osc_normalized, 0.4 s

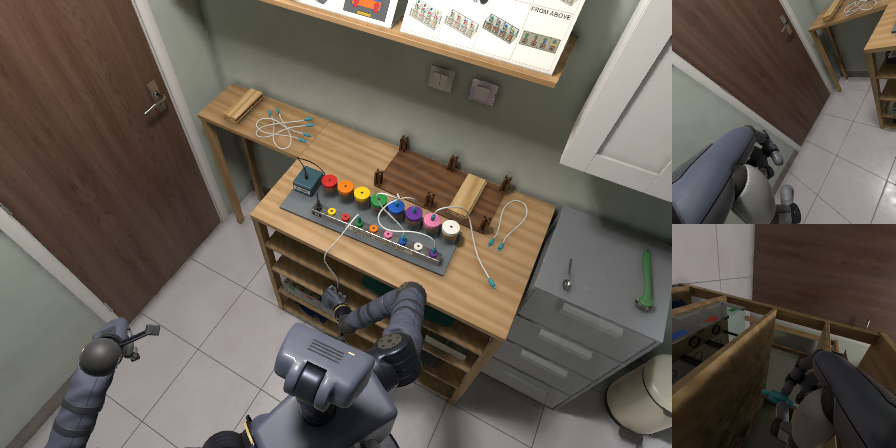R 546 -318 593, 56 -67 -48, 77 64 -1, 2, tips 18 34 106, 19 58 108, 7 44 67, -10 40 59, -21 39 54. L 420 321 1158, 0 1 -100, -100 0 0, 15, tips 17 -26 106, 17 -68 108, 7 -44 74, -10 -41 66, -21 -39 60. Base. Camera -181 59 2204, 51 -27 -81, -50 -87 -3

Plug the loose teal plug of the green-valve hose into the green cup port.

[-0.050, 0.161, 0.226, -0.021, -0.036, -0.025, 1.00, 0.000, 0.000, 0.000, 0.000, 0.000, 0.000, 0.000, 0.000, -0.015, 0.001, 0.007, -0.016, -0.004, 0.010, -0.012, 0.000, 0.000, 0.000, 0.000, 0.000, 0.000, 0.69, 0.000, 0.000, 0.000, 0.000, 0.000, 0.000, 0.000, 0.000, 0.000, 0.000, 0.000, 0.000, 0.000, 0.000, 0.000, 0.000, 0.000, 0.000]
